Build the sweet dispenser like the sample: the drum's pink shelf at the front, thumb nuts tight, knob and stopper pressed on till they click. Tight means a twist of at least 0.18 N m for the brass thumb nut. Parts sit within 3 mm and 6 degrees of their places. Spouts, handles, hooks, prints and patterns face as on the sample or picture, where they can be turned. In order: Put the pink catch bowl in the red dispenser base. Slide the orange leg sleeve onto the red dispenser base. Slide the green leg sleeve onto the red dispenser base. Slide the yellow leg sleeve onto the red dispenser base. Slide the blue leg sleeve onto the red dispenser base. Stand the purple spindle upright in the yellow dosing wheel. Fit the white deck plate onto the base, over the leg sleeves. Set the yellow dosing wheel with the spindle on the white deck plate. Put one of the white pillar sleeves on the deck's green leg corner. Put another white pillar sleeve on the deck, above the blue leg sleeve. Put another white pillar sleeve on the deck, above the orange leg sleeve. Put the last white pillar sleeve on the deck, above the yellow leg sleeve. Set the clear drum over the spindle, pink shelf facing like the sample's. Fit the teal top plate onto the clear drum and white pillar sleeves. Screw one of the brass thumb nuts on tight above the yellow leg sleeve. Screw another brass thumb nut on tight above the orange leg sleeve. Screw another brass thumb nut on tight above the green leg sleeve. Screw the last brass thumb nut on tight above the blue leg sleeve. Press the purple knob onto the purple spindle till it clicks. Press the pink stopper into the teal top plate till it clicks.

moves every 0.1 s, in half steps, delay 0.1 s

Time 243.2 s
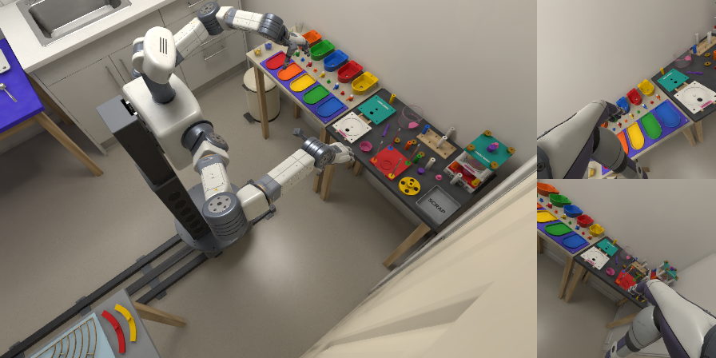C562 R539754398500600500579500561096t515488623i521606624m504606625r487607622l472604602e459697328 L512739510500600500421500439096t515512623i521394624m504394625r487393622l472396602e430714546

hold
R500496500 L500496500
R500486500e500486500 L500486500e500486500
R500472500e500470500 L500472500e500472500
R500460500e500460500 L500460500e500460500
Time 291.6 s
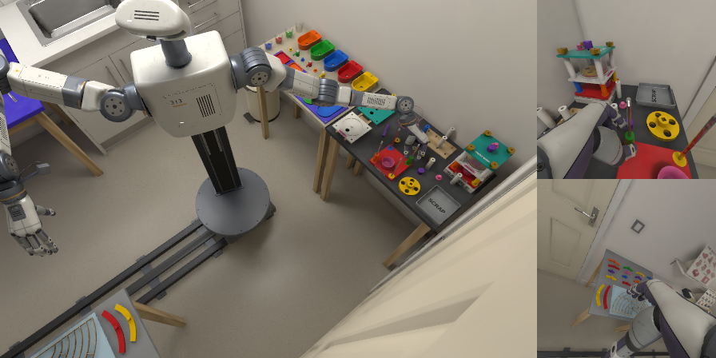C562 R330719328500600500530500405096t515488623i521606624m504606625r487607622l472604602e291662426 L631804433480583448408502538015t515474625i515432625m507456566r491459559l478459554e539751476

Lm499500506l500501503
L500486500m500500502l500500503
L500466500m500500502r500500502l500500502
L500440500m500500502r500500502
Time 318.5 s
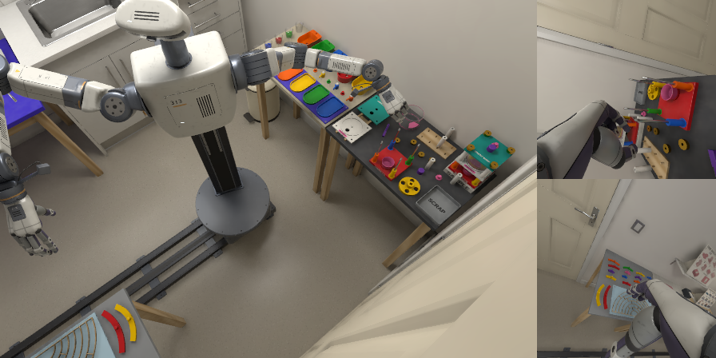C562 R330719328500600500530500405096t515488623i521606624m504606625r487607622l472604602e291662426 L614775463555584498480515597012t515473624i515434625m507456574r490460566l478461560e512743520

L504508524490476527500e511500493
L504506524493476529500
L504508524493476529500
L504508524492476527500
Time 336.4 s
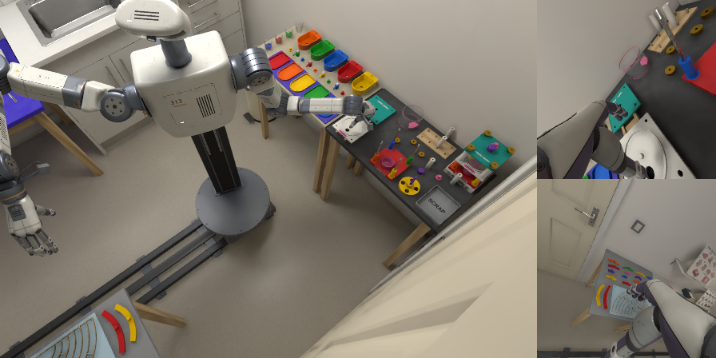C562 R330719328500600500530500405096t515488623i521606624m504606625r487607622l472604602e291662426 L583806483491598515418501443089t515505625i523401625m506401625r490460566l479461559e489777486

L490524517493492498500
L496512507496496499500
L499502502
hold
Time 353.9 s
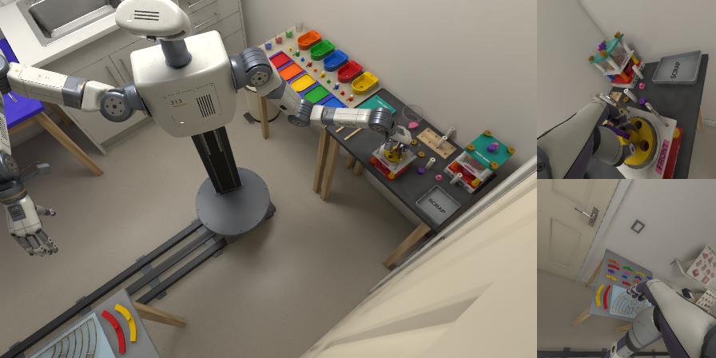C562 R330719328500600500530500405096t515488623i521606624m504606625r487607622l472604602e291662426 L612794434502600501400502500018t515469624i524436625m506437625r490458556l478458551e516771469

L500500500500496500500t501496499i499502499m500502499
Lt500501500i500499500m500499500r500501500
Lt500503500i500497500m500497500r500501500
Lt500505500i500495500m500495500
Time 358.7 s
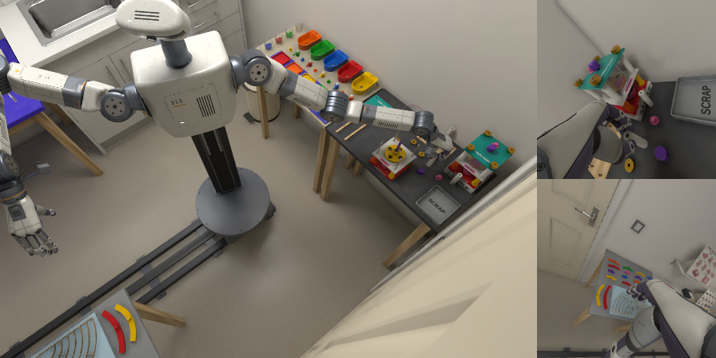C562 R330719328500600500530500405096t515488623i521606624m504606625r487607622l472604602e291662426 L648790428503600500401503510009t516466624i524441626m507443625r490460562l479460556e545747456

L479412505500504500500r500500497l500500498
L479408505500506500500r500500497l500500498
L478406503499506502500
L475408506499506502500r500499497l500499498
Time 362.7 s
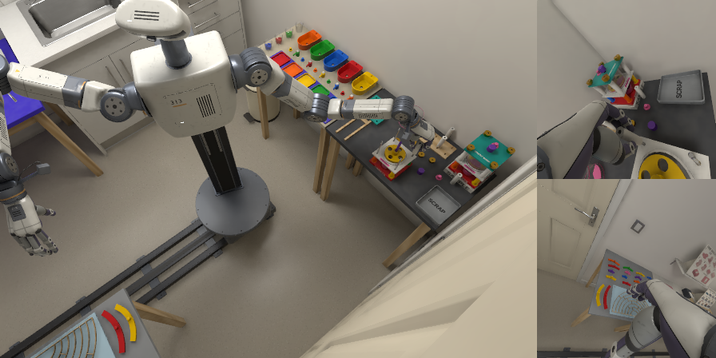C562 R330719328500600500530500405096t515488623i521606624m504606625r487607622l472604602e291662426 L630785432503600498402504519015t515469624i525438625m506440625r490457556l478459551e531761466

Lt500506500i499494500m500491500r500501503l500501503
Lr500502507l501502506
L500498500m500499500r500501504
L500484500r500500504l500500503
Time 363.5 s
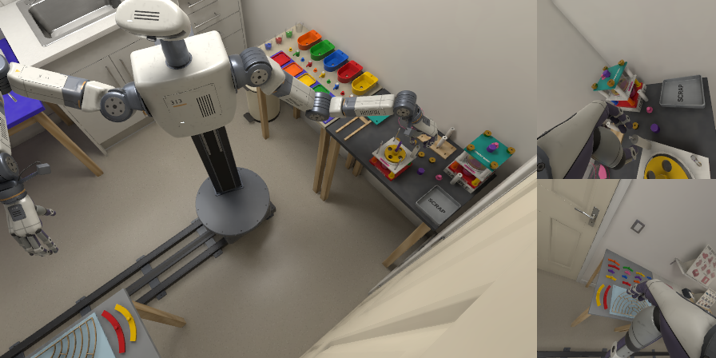C562 R330719328500600500530500405096t515488623i521606624m504606625r487607622l472604602e291662426 L630775432503600498402504519028t515475624i524432625m506431625r490459565l478461559e534759466

L500470500r500501501
L500484500
hold
hold
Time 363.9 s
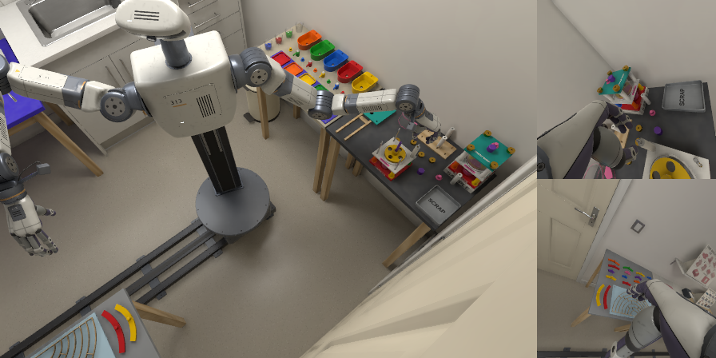C562 R330719328500600500530500405096t515488623i521606624m504606625r487607622l472604602e291662426 L630771432503600498402504519028t515475624i524432625m506431625r490460566l478461559e535757466

hold
Lt500501501i500498501m500501500
Lt500508502i499489502m499508496
Lt500521502i496476502m499522477
Lt500531499i495469498m500523461
Lt500528497i494475496m501512460
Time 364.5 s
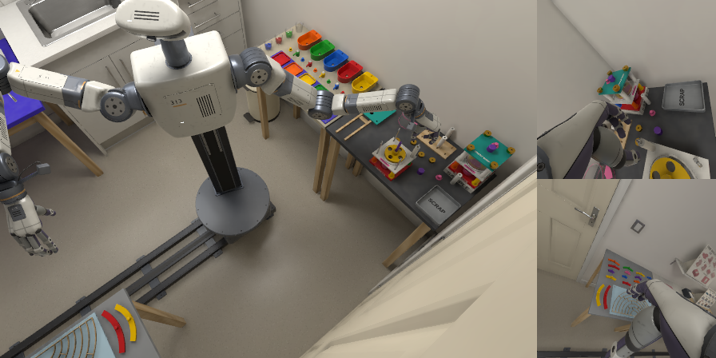C562 R330719328500600500530500405096t515488623i521606624m504606625r487607622l472604602e291662426 L630771432503600498402504519049t515495627i520408627m505453602r490460566l478461559e535757466

Li495486496m501503473
Li497495498
hold
hold
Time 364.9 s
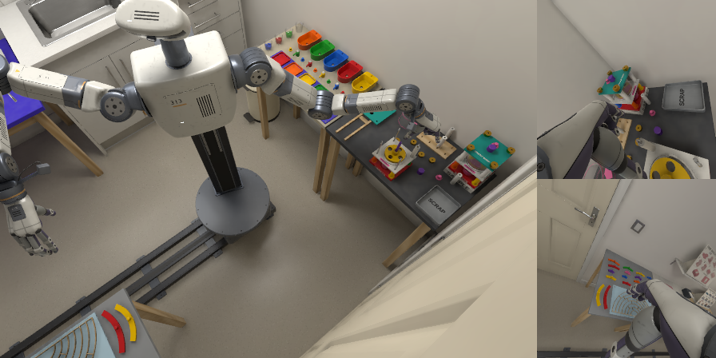C562 R330719328500600500530500405096t515488623i521606624m504606625r487607622l472604602e291662426 L630771432503600498402504519070t515511623i516397625m506456575r490460566l478461559e535757466

L507502504498496499500t500489501i499506501
L513502511496492499500t500484501i499512500
L521502517491484498500i500510500
L528504522486478495500t500488500i500506499
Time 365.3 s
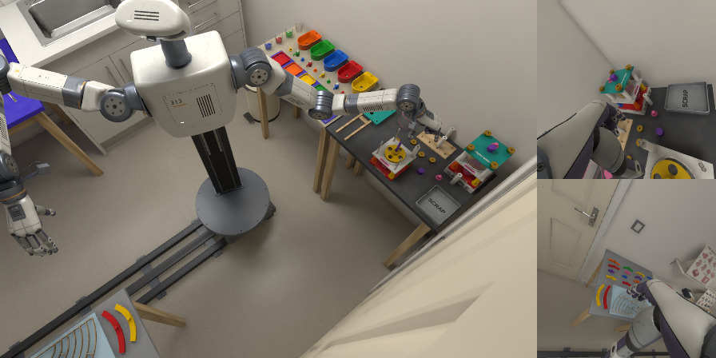C562 R330719328500600500530500405096t515488623i521606624m504606625r487607622l472604602e291662426 L634771435505600493401506510048t515496624i515410626m506456575r490460566l478461559e536757466

L534506527484474496500t500487500i500509499
L536508530483470496500t500486500i500511500
L539506531482468494500t500488500i500511500
L539508531482468494500t500491500i500512500
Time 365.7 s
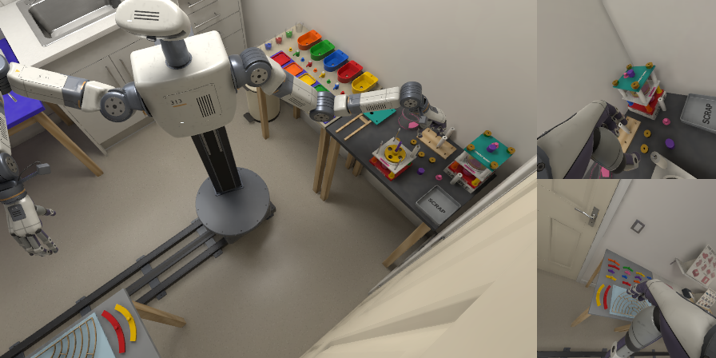C562 R330719328500600500530500405096t515488623i521606624m504606625r487607622l472604602e291662426 L641773440510598483401508490029t515482624i515421626m506456575r490460566l478461559e536757463

L539506531482470494500t501500500i500503500
L537506532482470494500t501495499i501508499m500500498r500500499l501500499
L539506531482468492500t500501500i500502500m500500499r500500501l501500500
L539506531484468494500t500496499i500507499r500500499l500500499
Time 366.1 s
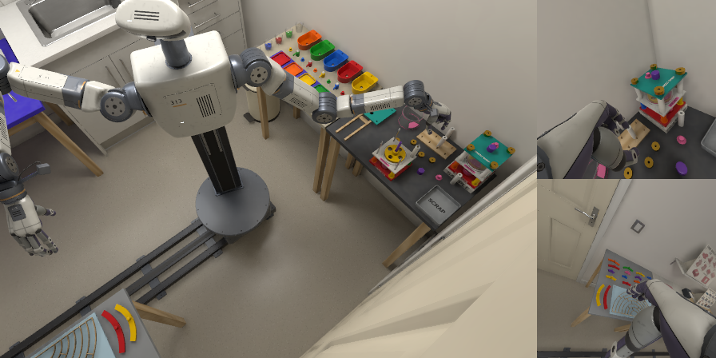C562 R330719328500600500530500405096t515488623i521606624m504606625r487607622l472604602e291662426 L650774446519594472406509466020t515478624i516429625m506456573r490460565l479461559e538755460

L536506530484470494500t500499500i500501500m500500501r500500501l500500501
L536506530482470494500t500496499i500504499r500500499l500501500
L536508530482470494500t500500501i500499501r500500501l500500501
L536506528484472494500t500497500i500503500r500499500l500500499
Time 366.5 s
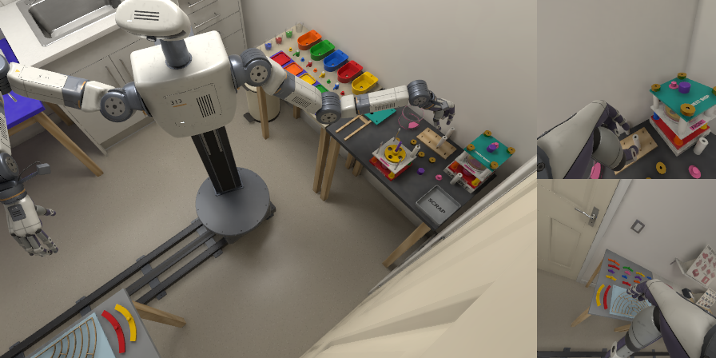C562 R330719328500600500530500405096t515488623i521606624m504606625r487607622l472604602e291662426 L658775452530589465417506445016t515475624i515431625m506457574r490460566l479461559e542751458

L528504522486476495500t500492498i501509498m500500497r500499498l500499498
L521504517491480496500t500501500i500499500m500500501r499500500l501500500
L516502513493488498500m500500501r500500501
L510500506496492499500i499494501l500500501
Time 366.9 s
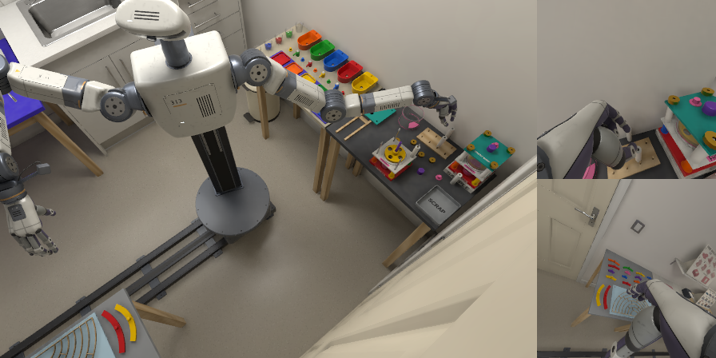C562 R330719328500600500530500405096t515488623i521606624m504606625r487607622l472604602e291662426 L664776456538585463426503432016t515475624i516431625m506457574r490460566l479461559e545747456

hold
L500502500
hold
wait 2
R500510500e500510500 L500510500e500510502
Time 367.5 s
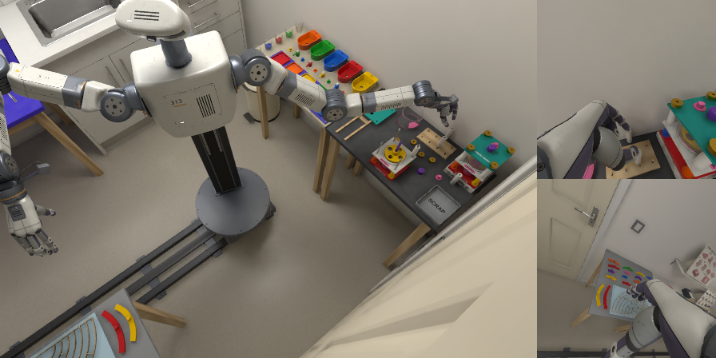C562 R330719328500600500530500405096t515488623i521606624m504606625r487607622l472604602e291662426 L664776457538585463427503431018t515476624i515430625m506457574r490459566l478461559e545747456

R500526500e500526500 L500526500e500526502
R500542500e500538500 L500540500e500540502
R500550500e500544500 L500550500e500544500
R500552500e500544498 L500552500e500544500
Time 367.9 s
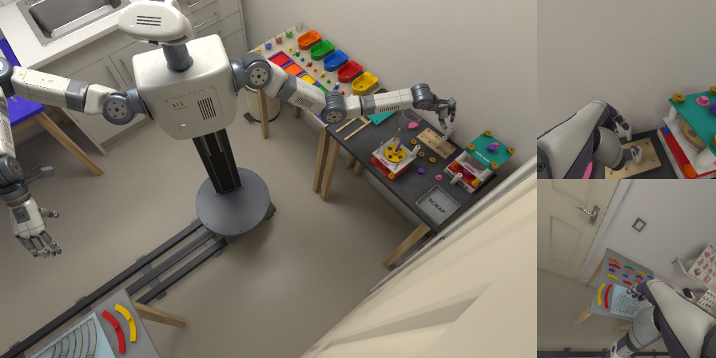C562 R330727328500600500530500405096t515488623i521606624m504606625r487607622l472604602e291669426 L664784457538585463427503431018t515476624i515430625m506457574r490459566l478461559e545754457

R500544500e500542498 L500546500e500542500
R500540500e500542500 L500540500e500542500
R500530500e500540502 L500530500e500540500
Re500526502 L500514500e502526500
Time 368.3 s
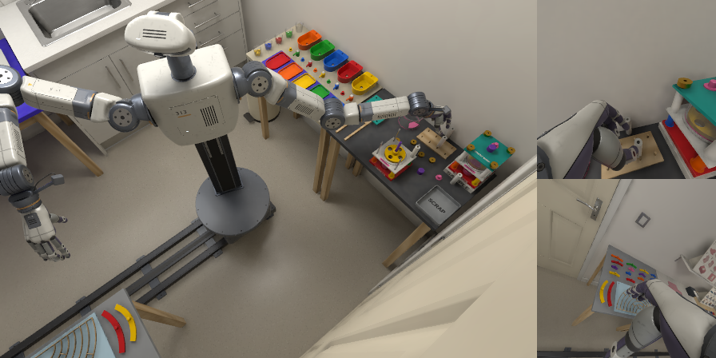C562 R330735328500600500530500405096t515488623i521606624m504606625r487607622l472604602e291679426 L664793457538585463427503431018t515476624i515430625m506457574r490459566l478461559e545763457

R500502500
hold
hold
hold
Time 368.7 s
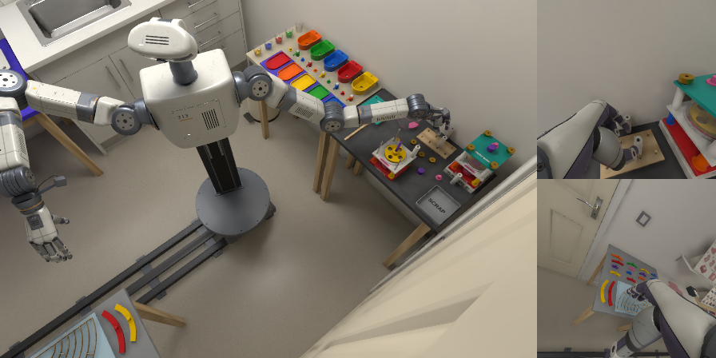C562 R330736328500600500530500405096t515488623i521606624m504606625r487607622l472604602e291680426 L664793457538585463427503431018t515476624i515430625m506457574r490459566l478461559e545764456

L505514495
L509526487
L513532484
L513530486t500495500i500504500
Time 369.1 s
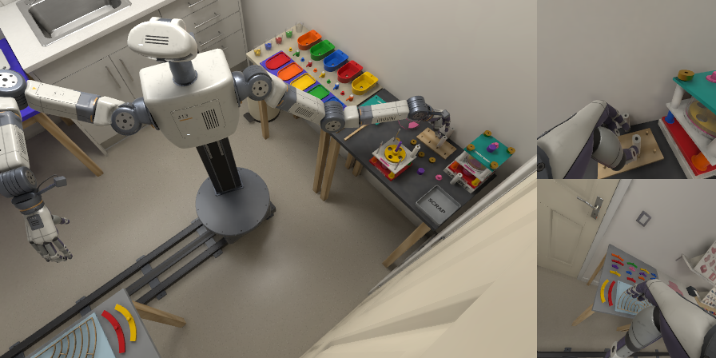C562 R330736328500600500530500405096t515488623i521606624m504606625r487607622l472604602e291680426 L665797455538585463427503431018t515476624i515430625m506457574r490459566l478461559e546762456

L508522492
L505514495i500504500
L503506497t500496500i500504500
Li500504500
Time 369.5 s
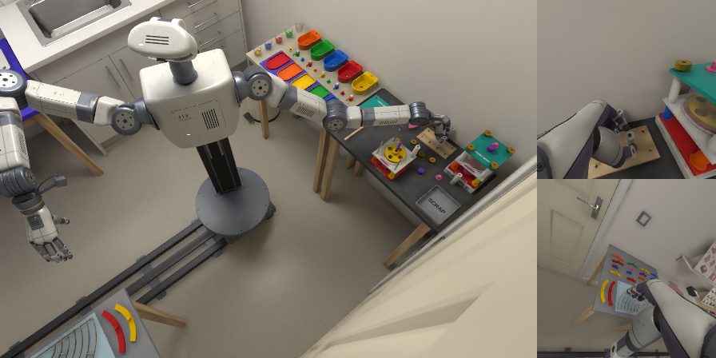C562 R330736328500600500530500405096t515488623i521606624m504606625r487607622l472604602e291680426 L667801453538585463427503431011t515472624i515434625m506457574r490459566l478461559e548760455

Lt500497500i500505500
Lt499497500i500505500
Lt499496500i500505500
Lt500498499i500502499
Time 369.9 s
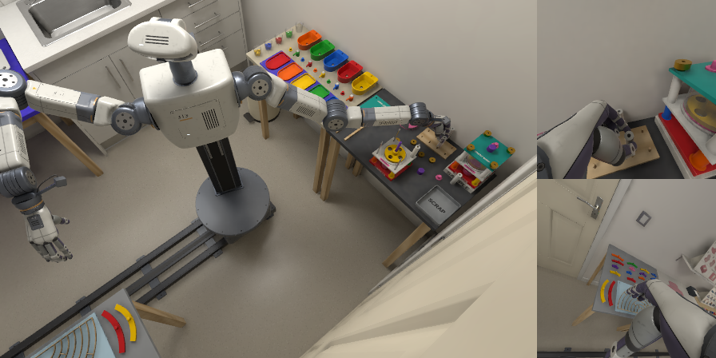C562 R330736328500600500530500405096t515488623i521606624m504606625r487607622l472604602e291680426 L667801453538585463427503431006t515469624i515438626m506457574r490459566l478461559e548760455

Lt501494498i501506498m500500498r500500498l501500499
R500490500e500490500 L500492500t502490497i502510496m500500497r500500497l501500497e500488502
R500474500e500474500 L500476500t501490497m500500497e500472502
R500460500e500460500 L500458502t501490497i501510497m500500497r500500497l501500497e502458500
